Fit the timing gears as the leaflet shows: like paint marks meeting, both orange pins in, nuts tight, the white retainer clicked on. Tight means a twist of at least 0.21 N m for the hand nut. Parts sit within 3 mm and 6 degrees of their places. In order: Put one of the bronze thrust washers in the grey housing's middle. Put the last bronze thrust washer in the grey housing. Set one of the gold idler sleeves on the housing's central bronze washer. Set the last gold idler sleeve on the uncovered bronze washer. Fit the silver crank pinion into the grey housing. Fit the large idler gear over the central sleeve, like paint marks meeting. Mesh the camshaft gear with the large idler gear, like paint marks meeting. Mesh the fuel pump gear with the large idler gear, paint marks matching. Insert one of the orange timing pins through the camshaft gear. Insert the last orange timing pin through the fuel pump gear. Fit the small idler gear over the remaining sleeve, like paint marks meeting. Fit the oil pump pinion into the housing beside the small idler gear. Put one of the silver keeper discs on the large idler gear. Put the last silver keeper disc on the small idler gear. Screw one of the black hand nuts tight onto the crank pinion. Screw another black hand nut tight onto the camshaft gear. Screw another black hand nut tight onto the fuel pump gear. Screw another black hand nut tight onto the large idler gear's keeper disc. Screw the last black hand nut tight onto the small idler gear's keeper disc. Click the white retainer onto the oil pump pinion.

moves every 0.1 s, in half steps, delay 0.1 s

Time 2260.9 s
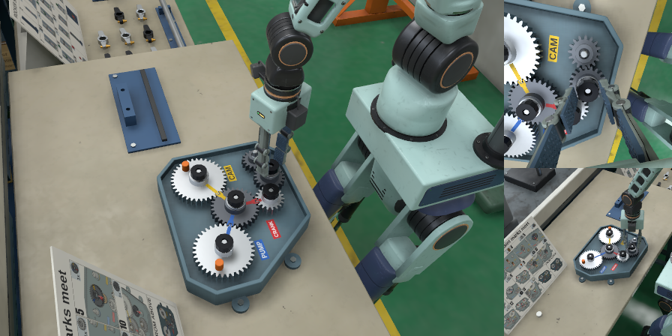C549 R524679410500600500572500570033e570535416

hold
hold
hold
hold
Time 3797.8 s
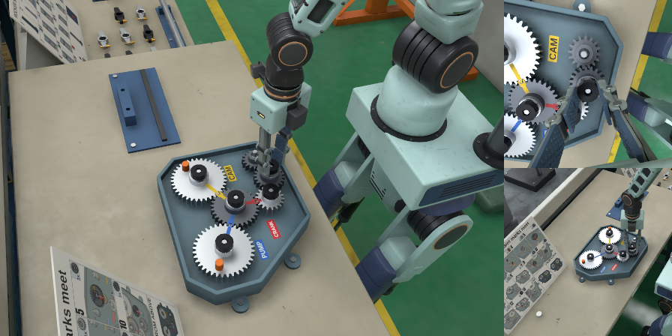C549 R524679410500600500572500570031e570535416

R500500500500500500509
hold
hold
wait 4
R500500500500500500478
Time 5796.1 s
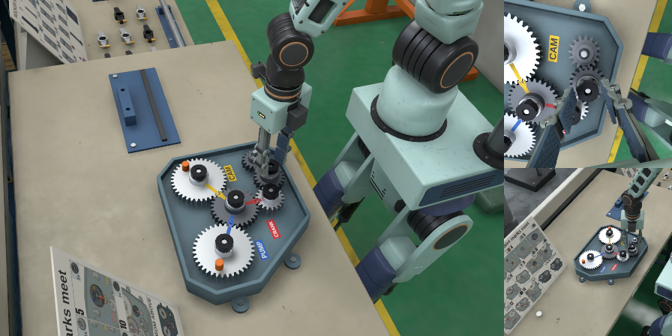C549 R524679410500600500572500570040e570534417

hold
hold
hold
R500500500500500500478
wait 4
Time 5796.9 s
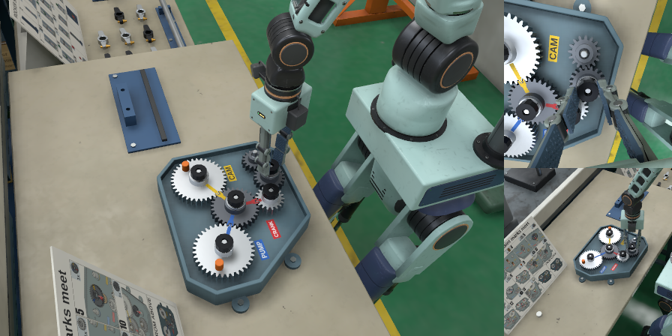C549 R524679410500600500572500570032e570534417

hold
hold
hold
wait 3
R500500500500500500514
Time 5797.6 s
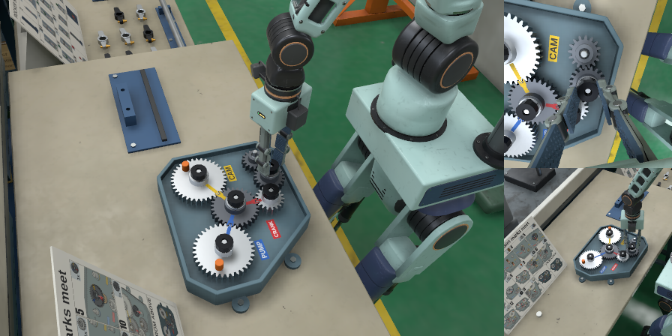C549 R524679410500600500572500570031e570534417

R500500500500500500509
hold
hold
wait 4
R500500500500500500478
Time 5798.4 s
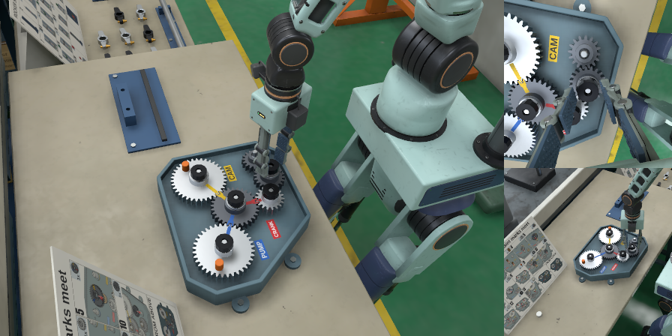C549 R524679410500600500572500570040e570534417

hold
hold
hold
hold
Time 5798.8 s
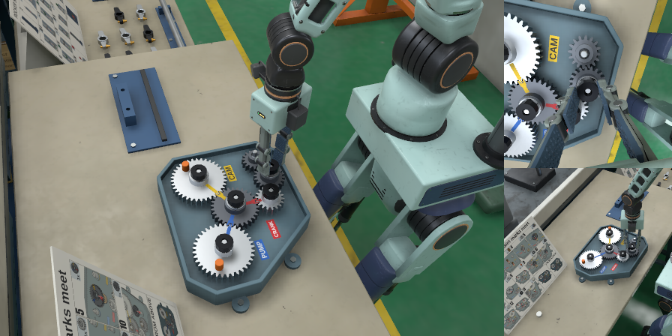C549 R524679410500600500572500570032e570534417

hold
hold
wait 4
R500500500500500500515
R500500500500500500509
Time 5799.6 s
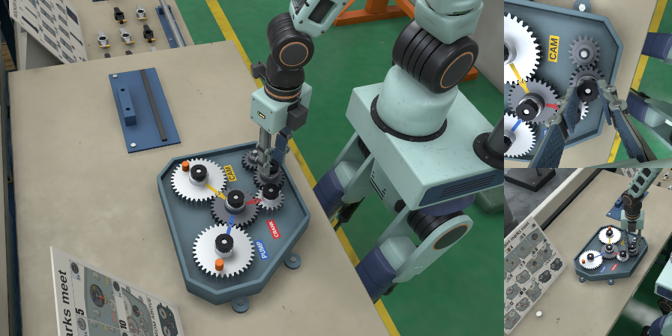C549 R524679410500600500572500570031e570534417

hold
hold
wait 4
R500500500500500500478
hold
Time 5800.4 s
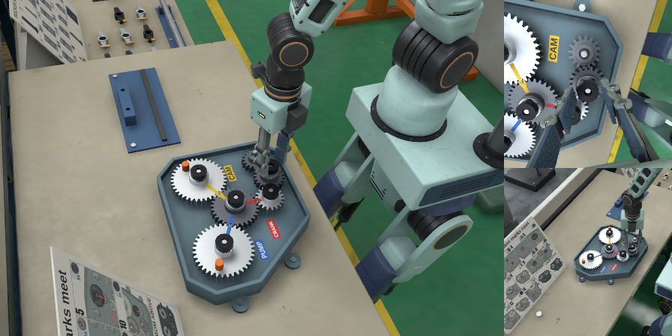C549 R524679410500600500572500570041e570534417

hold
hold
hold
hold
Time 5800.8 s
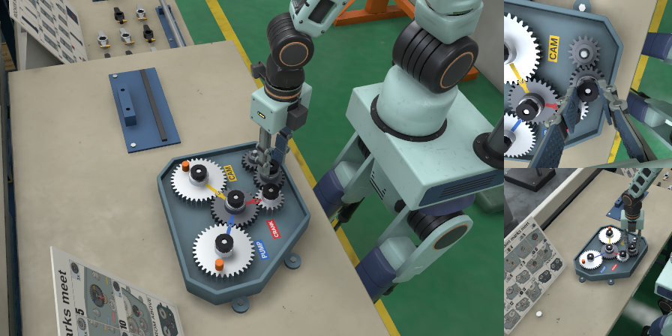C549 R524679410500600500572500570032e570534417

hold
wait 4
R500500500500500500514
R500500500500500500509
hold
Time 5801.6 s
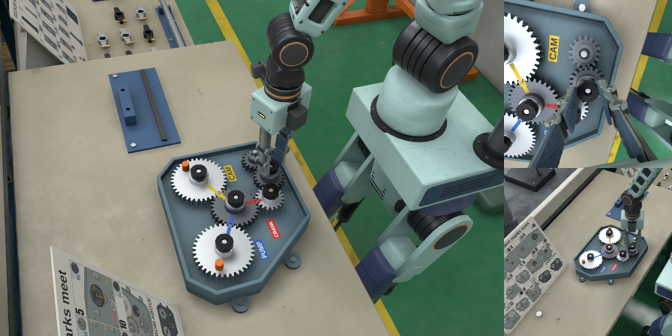C549 R524679410500600500572500570035e570534417

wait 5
R500500500500500500478
hold
hold
hold
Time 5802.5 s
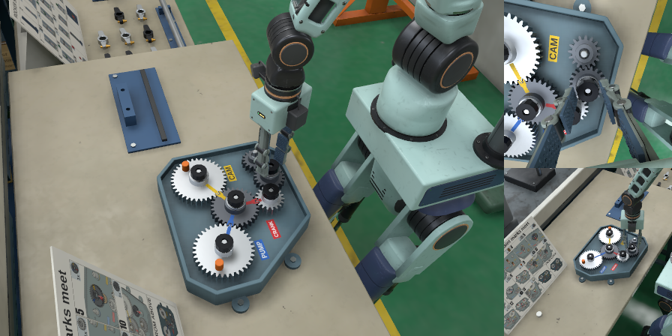C549 R524679410500600500572500570035e570534417

hold
hold
hold
hold
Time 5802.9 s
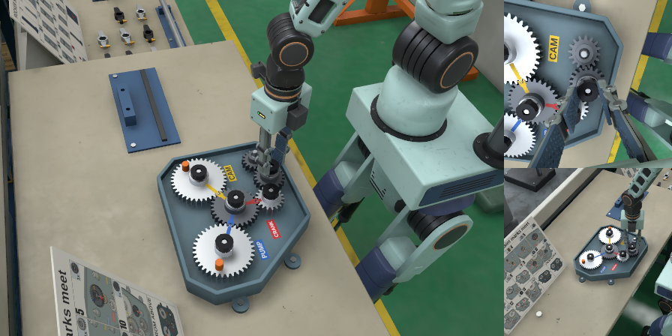C549 R524679410500600500572500570031e570534417

hold
hold
hold
R500500500500500500515
R500500500500500500509
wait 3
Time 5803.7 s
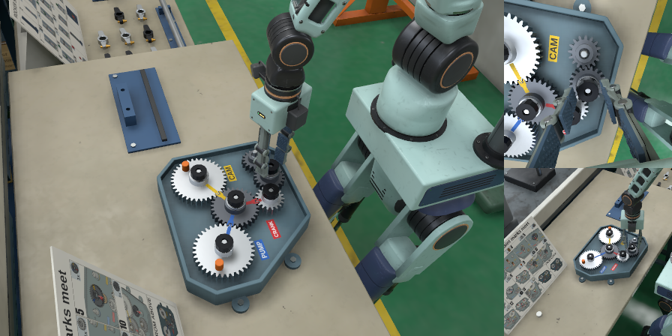C549 R524679410500600500572500570040e570534417

hold
hold
hold
R500500500500500500478
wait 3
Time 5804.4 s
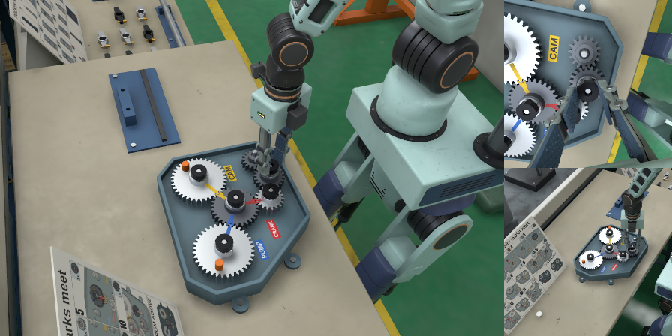C549 R524679410500600500572500570032e570534417

hold
hold
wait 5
R500500500500500500514
R500500500500500500509
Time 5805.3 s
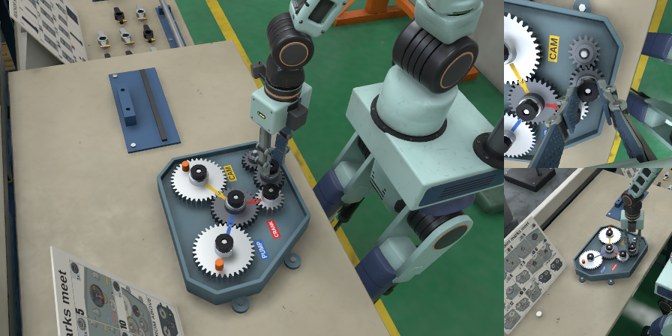C549 R524679410500600500572500570031e570534417

hold
hold
hold
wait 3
R500500500500500500478
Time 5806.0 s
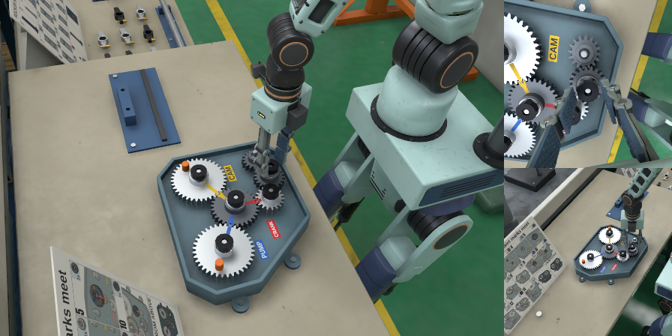C549 R524679410500600500572500570041e570534417

hold
hold
hold
hold
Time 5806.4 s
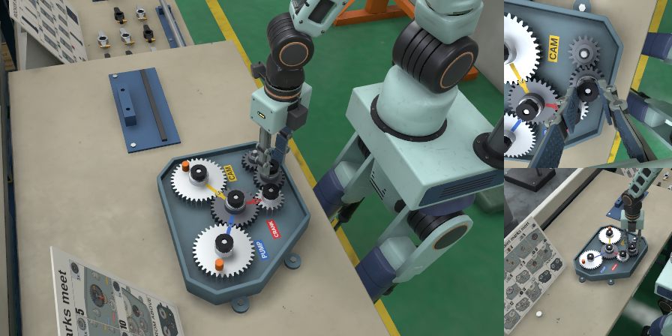C549 R524679410500600500572500570032e570534417

hold
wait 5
R500500500500500500515
R500500500500500500509
hold
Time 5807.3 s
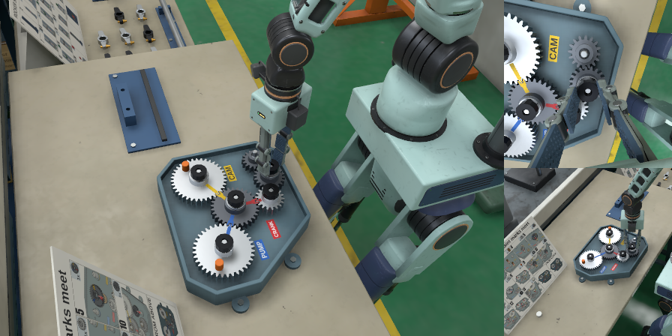C549 R524679410500600500572500570032e570534417

hold
hold
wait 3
R500500500500500500478
hold
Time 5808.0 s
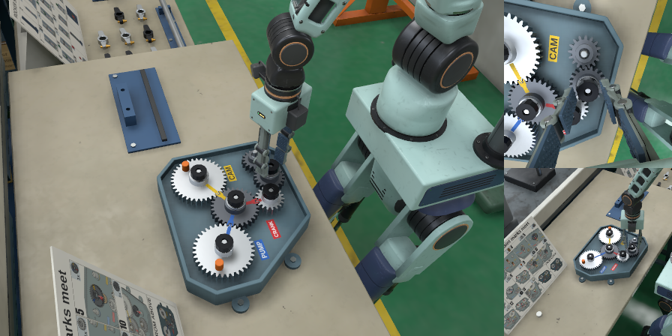C549 R524679410500600500572500570041e570534417

hold
hold
hold
hold
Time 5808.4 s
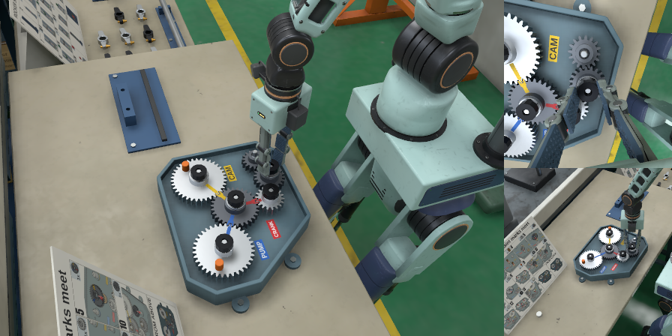C549 R524679410500600500572500570032e570534417

hold
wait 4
R500500500500500500515
R500500500500500500509
hold
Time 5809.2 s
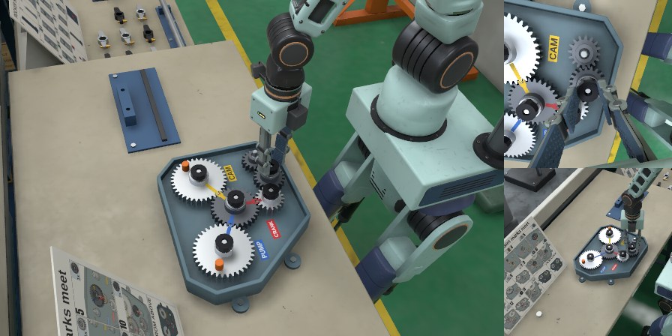C549 R524679410500600500572500570033e570534417

hold
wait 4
R500500500500500500478
hold
hold
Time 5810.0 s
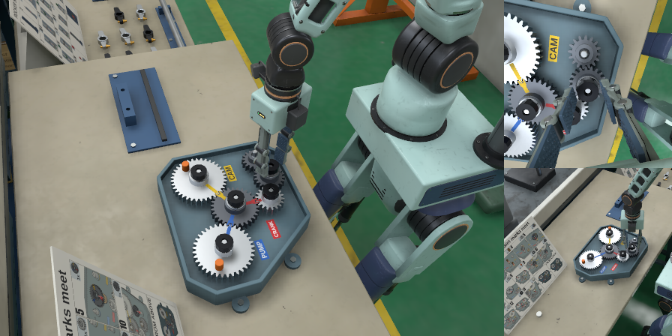C549 R524679410500600500572500570038e570534417

hold
hold
hold
hold
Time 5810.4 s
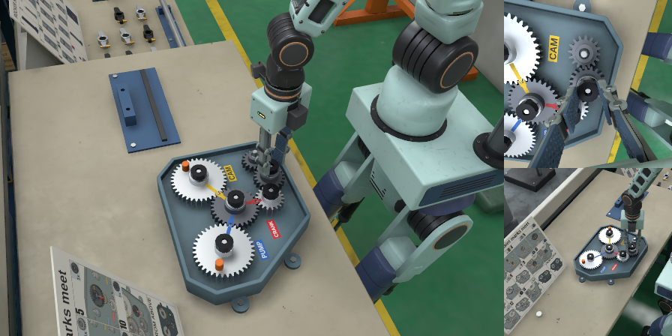C549 R524679410500600500572500570031e570534417

hold
hold
hold
hold
R500500500500500500515
R500500500500500500509
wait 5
